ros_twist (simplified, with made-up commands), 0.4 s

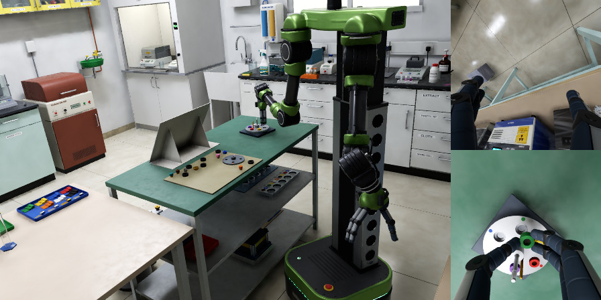R 24 -719 79, 0 0 -100, 44 90 0, 14, tips 0 -16 145, 12 16 146, -12 15 146. L 372 634 127, 25 28 -93, -95 23 -19, 126, tips 0 75 145, 12 -74 147, -12 -74 147. Base. Camera 1110 1389 848, -33 -87 -37, -92 39 -9

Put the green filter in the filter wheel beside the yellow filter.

right_twist: {linear: {x: -0.006, y: -0.004, z: -0.022}, angular: {x: 0.00, y: 0.00, z: 0.00}}
right_gripper: {position: 0.000}
right_thumb: {thumb_x: 0.000, thumb_y: -0.005, thumb_z: 0.001}
right_index: {index_x: 0.000, index_y: 0.002, index_z: 0.000}
right_middle: {middle_x: 0.000, middle_y: 0.002, middle_z: 0.000}
left_twist: {linear: {x: 0.000, y: -0.001, z: 0.001}, angular: {x: 0.00, y: 0.00, z: 0.00}}
left_gripper: {position: 0.126}
left_thumb: {thumb_x: 0.000, thumb_y: 0.000, thumb_z: 0.000}
left_index: {index_x: 0.000, index_y: 0.000, index_z: 0.000}
left_middle: {middle_x: 0.000, middle_y: 0.000, middle_z: 0.000}
cmd_vel: {linear: {x: 0.000, y: 0.000}, angular: {z: 0.000}}
